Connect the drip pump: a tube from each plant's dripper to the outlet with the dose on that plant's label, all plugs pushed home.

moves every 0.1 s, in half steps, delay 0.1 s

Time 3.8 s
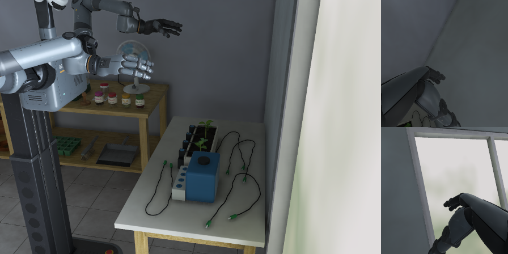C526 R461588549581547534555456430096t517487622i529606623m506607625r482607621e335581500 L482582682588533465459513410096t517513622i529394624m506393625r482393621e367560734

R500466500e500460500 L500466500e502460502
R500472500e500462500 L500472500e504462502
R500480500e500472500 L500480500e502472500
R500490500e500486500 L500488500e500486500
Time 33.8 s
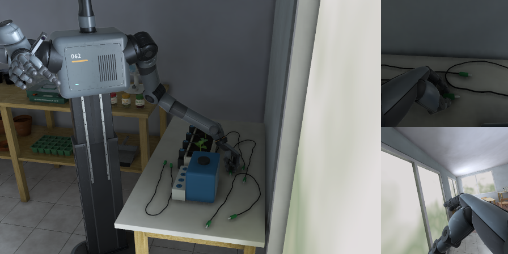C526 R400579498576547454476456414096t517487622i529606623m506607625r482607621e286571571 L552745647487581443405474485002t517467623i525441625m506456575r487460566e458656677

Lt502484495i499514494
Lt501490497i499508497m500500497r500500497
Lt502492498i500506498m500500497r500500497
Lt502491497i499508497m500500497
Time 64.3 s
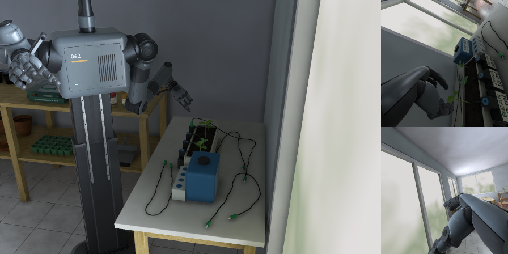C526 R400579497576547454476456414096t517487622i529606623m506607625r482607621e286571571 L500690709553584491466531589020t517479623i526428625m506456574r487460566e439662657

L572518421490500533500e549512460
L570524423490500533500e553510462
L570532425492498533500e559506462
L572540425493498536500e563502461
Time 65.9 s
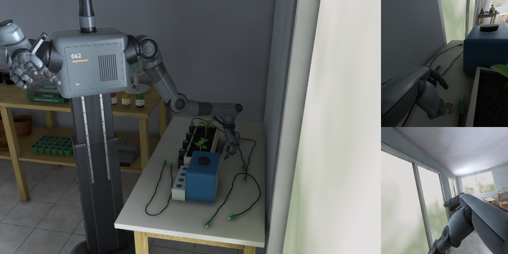C526 R400579498576547455476456414096t517487622i529606623m506607625r482607621e286571571 L545735664459589481442491581020t517479623i526428625m506456574r487460566e485657650

L500508502
L500502500500500502500
L500500498
hold
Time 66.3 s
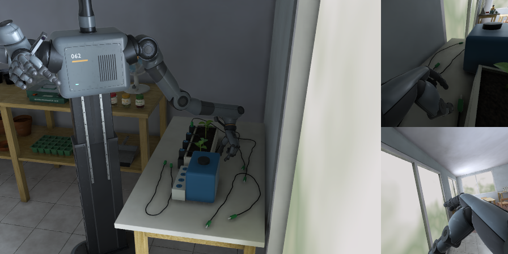C526 R400579498576547454476456414096t517487622i529606623m506607625r482607621e286571571 L545737665456588481442489581020t517479623i526428625m506456574r487460566e489654653

hold
L488504501500498502500
L474510500498498504500
L468520500496498506500
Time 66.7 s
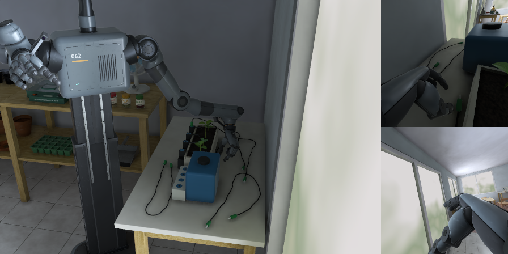C526 R400579498576547454476456414096t517487622i529606623m506607625r482607621e286571571 L544737665456587480442489580020t517479623i526428625m506456574r487460566e488655653

L472528500
L482528501498500504500
L492522499498500506500
L498516500498498504500
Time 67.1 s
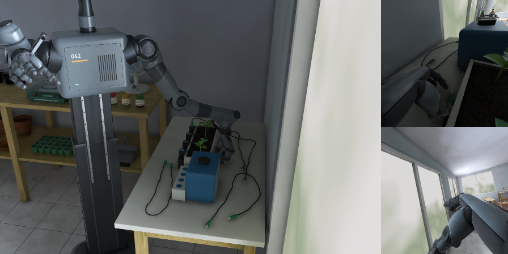C526 R400579498576547454476456414096t517487622i529606623m506607625r482607621e286571571 L538743664453585478441488580020t517479623i526428625m506456574r487460566e487655654

L500514500
L500510500
L500506500
Lt499499500
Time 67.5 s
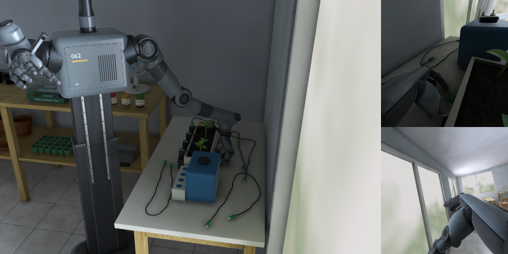C526 R400579498576547454476456414096t517487622i529606623m506607625r482607621e286571571 L538745665452584477441488580021t518480623i526428625m506456574r487460566e490652657

hold
hold
Lt499499500i500501500
Lt499495499i499504499m500500499r500500499
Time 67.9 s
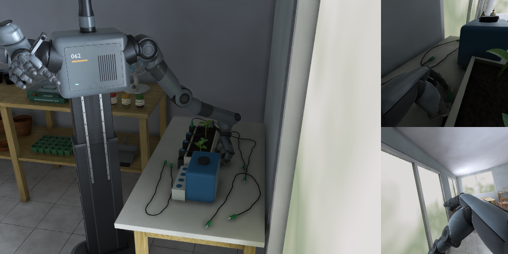C526 R400579498576547454476456414096t517487622i529606623m506607625r482607621e286571571 L538745665452584477441488580021t518480623i526428625m506456574r487460566e490652657

Lt499491499i499508499m500500497r500500497
Lt500489498i499509498
Lt500490499i500507499m500500497r500500497
Lt500492499i500506499m500500497r500500497
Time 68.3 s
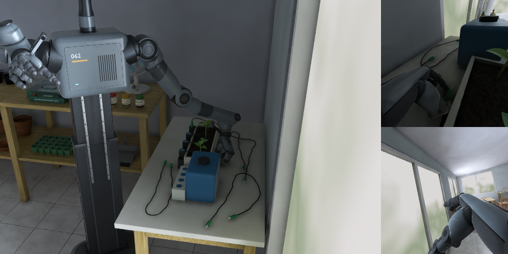C526 R400579498576547454476456414096t517487622i529606623m506607625r482607621e286571571 L537745665452584477441488580011t518473622i525436624m506456572r487460564e490652657

L500502498m500500497r500500497
Lt499498500i500501500m500500497r500500497
Lt499499500m500500497r500500497
Lt499500501i500499501r500499499
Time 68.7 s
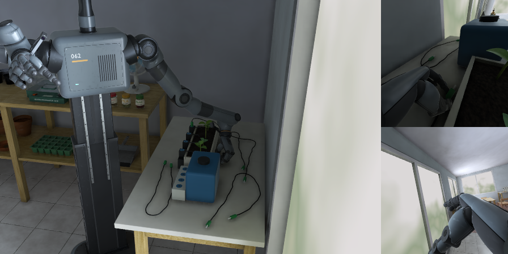C526 R400579498576547454476456414096t517487622i529606623m506607625r482607621e286571571 L537745665452584477441488580006t518470622i525438623m506456568r487460560e491652657

Lt499501501i500499501m500500499
L502500498500502500500i500498501m500500502r500499502
L506500496502504498500i500500501m500500504r500500503
L512498495502506494500m500500504r500500503
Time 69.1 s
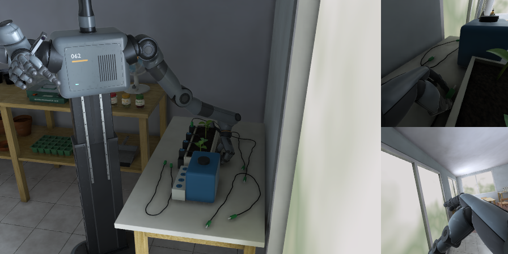C526 R400579498576547454476456414096t517487622i529606623m506607625r482607621e286571571 L538745664452584477441488580007t518470623i525437624m506456567r487459560e491652657

L521498491505508490500m500500503r500501503
L531498490505514486500t499499500i500501500m500500502
L541498487507520482500t499498500m500500502r500500502
L549498488508522479500
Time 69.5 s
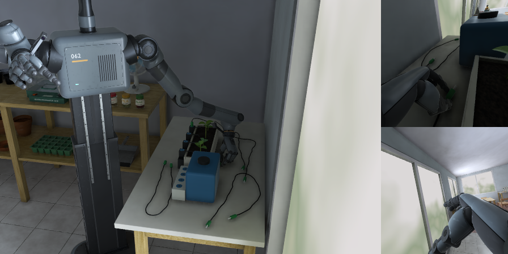C526 R400579498576547454476456414096t517487622i529606623m506607625r482607621e286571571 L543745663457589484448490585007t517471624i525438625m506456572r487460564e492652656

L553498488508522477500
L553498488506522474500i500501500m500500501r500500501
L551498490504522476500
L545496493503520480500e545456513
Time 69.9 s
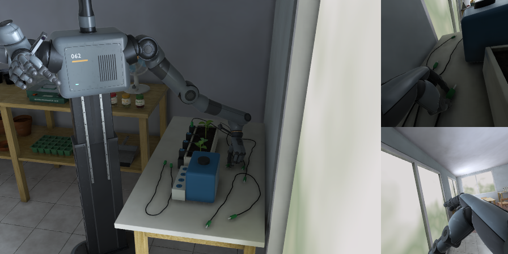C526 R400579498576547454476456414096t517487622i529606623m506607625r482607621e286571571 L553745661469595494459493591006t517470624i525438625m506456573r487459565e499647655

L534496497503514484500t500498500e521474516
L514502499501508492500e503490516
L500502500e499496510
Li500502500e498500504
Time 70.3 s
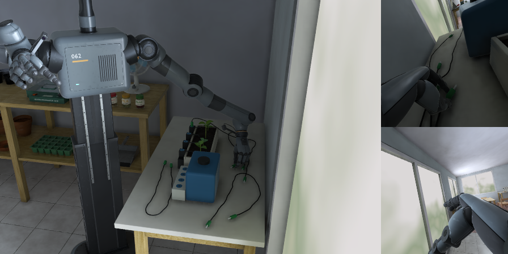C526 R400579498576547454476456414096t517487622i529606623m506607625r482607621e286571571 L561744661479598499469494595005t517469624i525438625m506456573r487459565e505640658

hold
hold
Lt500498499i500502499
Li500502499
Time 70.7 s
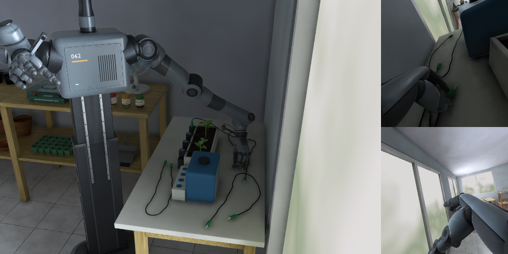C526 R400579498576547454476456414096t517487622i529606623m506607625r482607621e286571571 L560744661480598498469495595005t517469624i525439626m506456573r487459565e505640659

R500502500 L500500500e496508496
R500504500 Lt500498500e486520493
R500506500 Le478528496
R498506500 Le476528500
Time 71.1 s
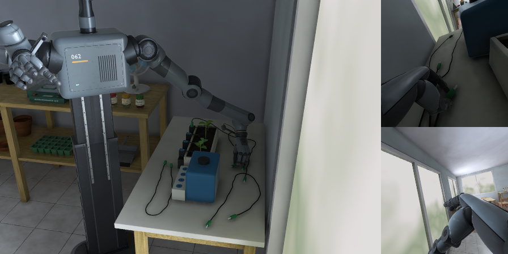C526 R400580498576547454476456414096t517487622i529606623m506607625r482607621e286571571 L560744660480598498469495595005t517469624i525439625m506456573r487459565e503642658

R498508500 Le478528500
R500508500
R500510500e500508500 Le482524501
R502510500e500508500 L500500502
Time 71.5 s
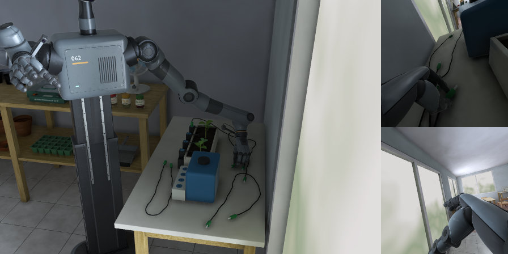C526 R400582498576547454476456414096t517487622i529606623m506607625r482607621e286573571 L560744660479598498469495595004t516468624i525439625m506456573r487459565e499648658

R500510500e500512500 Le480528501
R500510500e498512500
R500512500e500512500 Le486520501
R500510500e500510500
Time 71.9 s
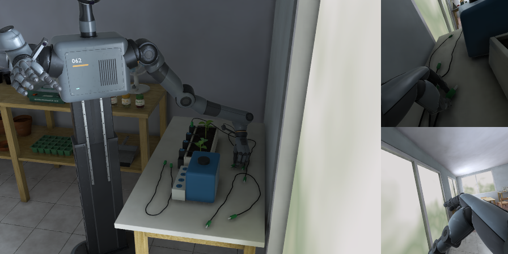C526 R400584498576547454476456414096t517487622i529606623m506607625r482607621e286575571 L560744661479598498469495595004t516468624i525439625m506456573r487459565e496653658

R500510500e500512500
R500508500e500510500
R500510500e500508500
R500508500e500508500
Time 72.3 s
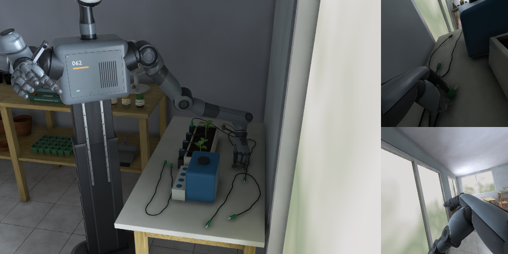C526 R400586498576547454476456414096t517487622i529606623m506607625r482607621e286578571 L560745660479598498469495595004t516468624i525439625m506456573r487459565e493657659

R500508500e500508500
R500506500e500506500
R500504500e498506500
R500504500
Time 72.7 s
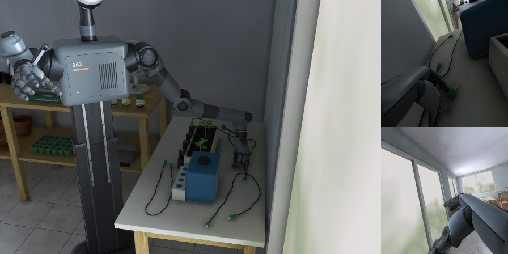C526 R400588498576547454476456414096t517487622i529606623m506607625r482607621e286579571 L560745660479598498469495595004t516468624i525439625m506456573r487459565e492659659

hold
hold
hold
Lt500499500i500501500
L500498500t500499500i500501500
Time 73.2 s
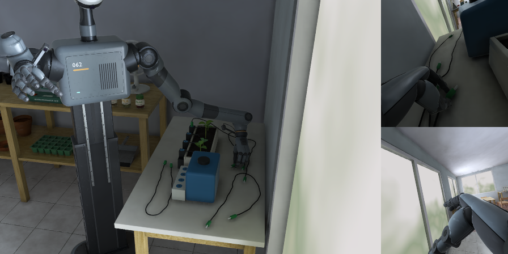C526 R400588498576547454476456414096t517487622i529606623m506607625r482607621e286580571 L560745660479598498469495595004t516468624i525439625m506456573r487459565e492659659

Lt500501500i500499500
Lt500502500i500498500
Lt500503500i500497500
Lt500503500i500497500
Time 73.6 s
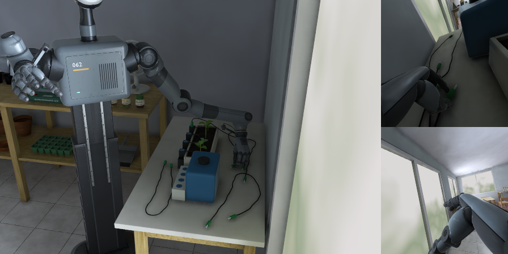C526 R400588498576547454476456414096t517487622i529606623m506607625r482607621e286580571 L560744660479598498469495595006t516470624i525438625m506456573r487459565e492660659

Lt500503500i500497500
hold
Li500499500m500500501r500500501
hold
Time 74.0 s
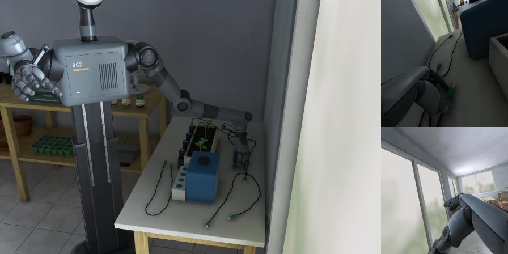C526 R400588498576547454476456414096t517487622i529606623m506607625r482607621e286580571 L560744660479598498469495595011t516473624i525434625m506456573r487459565e492660659

L500500500500496500500m500500501
L500500500500490504500
L498500502497482510500
L500498502495476516500
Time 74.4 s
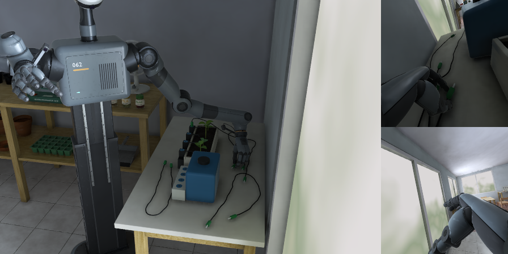C526 R400588498576547454476456414096t517487622i529606623m506607625r482607621e286580571 L560744660478597497464495593011t516473624i525434625m506456574r487459566e491660659

L502498504495472518500
L502500504495470516500
L500502502497470516500
L498500502497470516500
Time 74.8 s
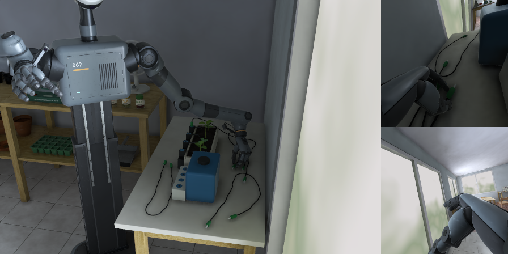C526 R400588498576547454476456414096t517487622i529606623m506607625r482607621e286580571 L560744661468594488446493584011t516473624i525434625m506456574r487459566e493658659

L500500504495470516500
L498502506495470518500
L500502504495470518500
L500502502497470516500
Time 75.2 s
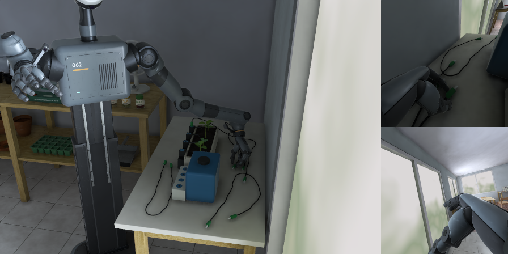C526 R400588498576547454476456414096t517487622i529606623m506607625r482607621e286580571 L560744661460589476430487570011t516473624i525434625m506456574r487459566e493658659

L500502504497470516500
L498502504497474514500
L498502502497480512500
L498502500497486508500
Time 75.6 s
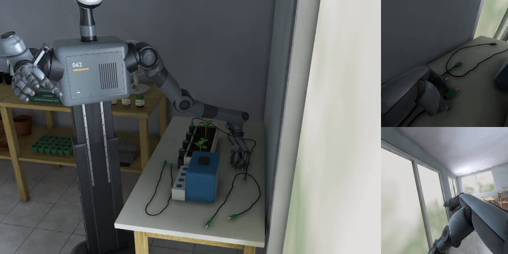C526 R400588498576547454476456414096t517487622i529606623m506607625r482607621e286580571 L559744661457583466419481555011t516473624i525434625m506456574r487459566e492659659

L500504500498492504500
L500506500500496502500
L500506500
hold
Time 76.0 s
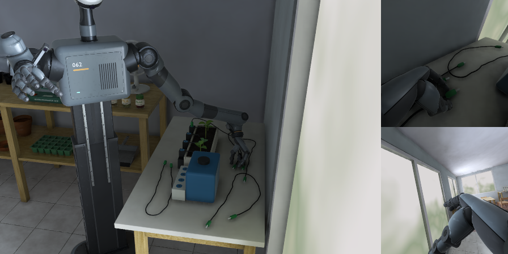C526 R400588498576547454476456414096t517487622i529606623m506607625r482607621e286580571 L559745661456582462416479550011t516473624i525435625m506456574r487459566e493659659

L498508502
hold
hold
L500502500
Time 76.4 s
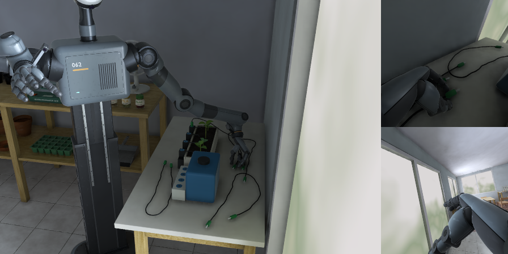C526 R399588497576547454476456414096t517487622i529606623m506607625r482607621e286580571 L559745661457582462416479550011t516473624i525436625m506456574r487459566e493658660

L500496500502498500500
L498496498500488498500
L496498496498478498500
L494500496496474498500
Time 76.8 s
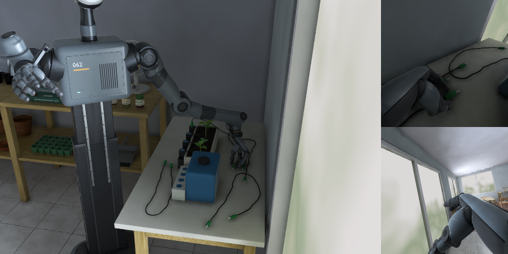C526 R400588498576547454476456414096t517487622i529606623m506607625r482607621e286580571 L560745661460582460413480545011t516473624i525435625m506456574r487459566e490661658

L494498494496472498500e460528471
L494500494496470498500
L496502496498472498500
L498504498498484498500
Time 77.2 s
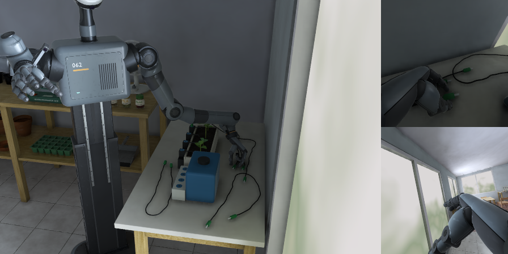C526 R400588498576547454476456414096t517487622i529606623m506607625r482607621e286580570 L559745659471582450405482526011t516473624i525435625m506456574r487459566e481667653

L500506500
L500506500500500500500
hold
hold
L498502500500500498500t501496500i500503500
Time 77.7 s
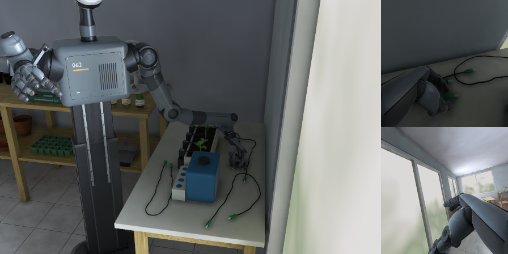C526 R400588498576547454476456414096t517487622i529606623m506607625r482607621e286580571 L559745659474582448404483522011t516473624i525435625m506456574r487459566e478668651

L498502500498500498500t501494500i500505500
Lt500494500i499506500
Lt500494500i499506500
Lt500494500i500506500
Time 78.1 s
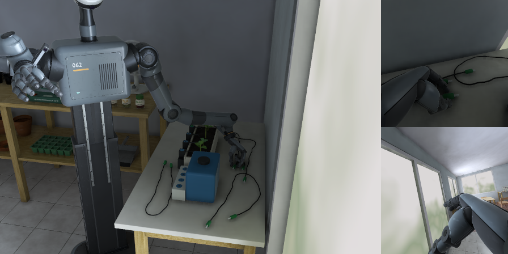C526 R400588498576547454476456414096t517487622i529606623m506607625r482607621e286580571 L559745659475581448404484522005t517469624i525439625m506456574r487459566e478668651

Lt500498499i500502499
Lt500494498i500506498
L502502500502500502500t500489496i499510496m500500497r500500497
L502500500504500504500t501487496i499511496
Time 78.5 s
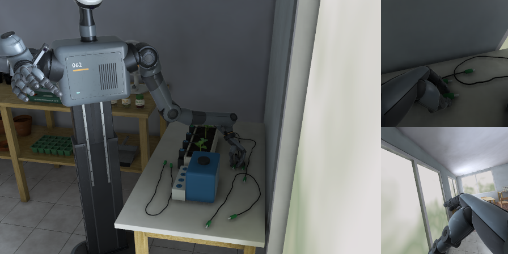C526 R400588498576547454476456414096t517487622i529606623m506607625r482607621e286580571 L559745659475581448404484522002t517468624i525441625m506456574r487459566e478668651

Lt501487496i499511496m500500497r500500497
Lt502490497i499509496m500500497r500500497
Lt502494498i500506498m500500497r500500497
Lt502495499i500505499m500500497
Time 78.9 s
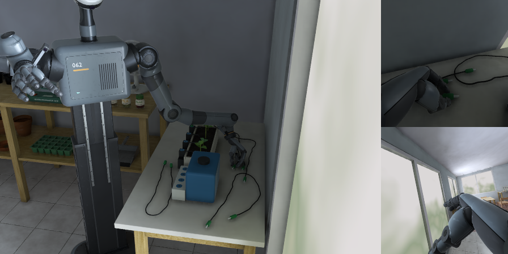C526 R400588498576547454476456414096t517487622i529606623m506607625r482607621e286580571 L559745659473582449404482522000t516466624i524442625m506456571r487459563e478668651

Lm500500497r500499498
Li500505498r500499498
hold
L500494500
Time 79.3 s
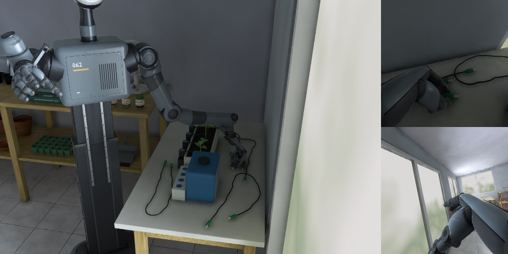C526 R400588498576547454476456414096t517487622i529606623m506607625r482607621e286580571 L559745659473582449404482522001t516466624i524442625m506456567r487459560e478668651

L500486500
L500472500
L498462500
L498460500
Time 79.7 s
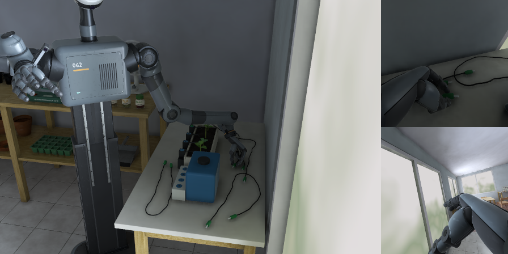C526 R400588498576547454476456414096t517487622i529606623m506607625r482607621e286580571 L559743659473582449404482522001t516466624i525441625m506456567r487458559e477669650

L500466500
L500480500
hold
hold
